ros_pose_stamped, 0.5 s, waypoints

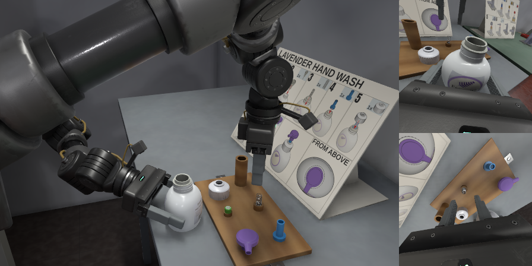R 577 -194 105, -1 0 -100, -73 -69 1, 42. L 439 -135 38, 63 -73 -26, -76 -65 0, 91. Base. Camera 145 -658 500, 48 76 -44, 85 -53 -1
right_pose: {position: {x: 0.5765, y: -0.1942, z: 0.1048}, orientation: {x: 0.918, y: -0.396, z: -0.004, w: 0.001}}
right_gripper: {position: 0.0417}
left_pose: {position: {x: 0.4389, y: -0.1353, z: 0.0380}, orientation: {x: 0.721, y: -0.332, z: 0.553, w: 0.255}}
left_gripper: {position: 0.0913}
base: {forward: 0.0000, left: 0.0000, turn_left: 0.000}

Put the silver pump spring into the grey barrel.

right_pose: {position: {x: 0.5851, y: -0.1975, z: 0.0849}, orientation: {x: 0.918, y: -0.396, z: -0.001, w: 0.001}}
left_pose: {position: {x: 0.4390, y: -0.1354, z: 0.0369}, orientation: {x: 0.721, y: -0.332, z: 0.552, w: 0.255}}
left_gripper: {position: 0.0818}
